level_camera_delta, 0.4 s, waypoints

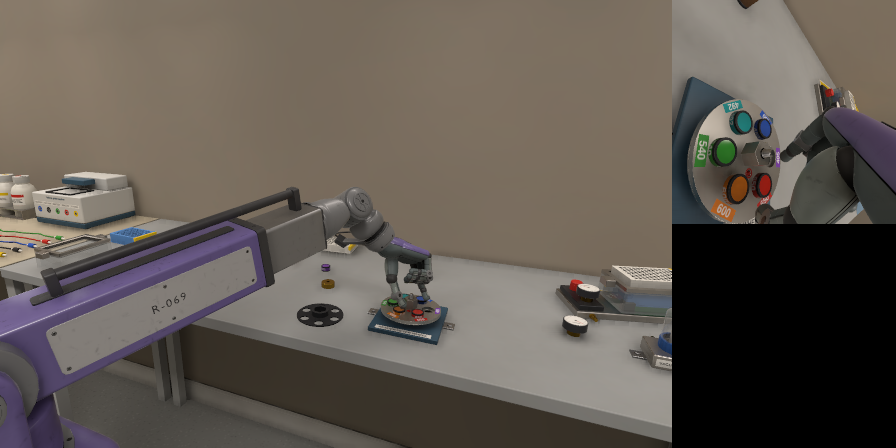R 163 366 760, 24 90 -37, 84 0 54, 27, tips 15 14 122, 16 78 123, 7 33 77, -8 30 70, -18 30 62. Base. Camera 431, 0 27 96, 100 0 0

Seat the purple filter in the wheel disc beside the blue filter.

R416478634501453500504t500498500i499504500m500502509r499502506l499502507 B500500500
